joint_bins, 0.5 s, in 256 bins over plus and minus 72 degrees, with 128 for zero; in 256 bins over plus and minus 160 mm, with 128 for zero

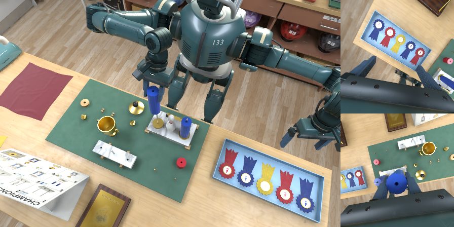R joints 121 26 -85 98 -77 99 73, 443 -72 355, 32 0 -95, 1 -100 0, 44. L joints 116 84 -84 104 -87 110 -140, 382 462 295, 20 6 -98, 34 -94 1, 110. Torso joints 406. Base. Camera 771 136 984, -41 -18 -90, -41 91 1

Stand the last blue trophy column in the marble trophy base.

128 133 129 139 130 128 134 78 128 128 128 128 128 128 128 255 128 128 128 128
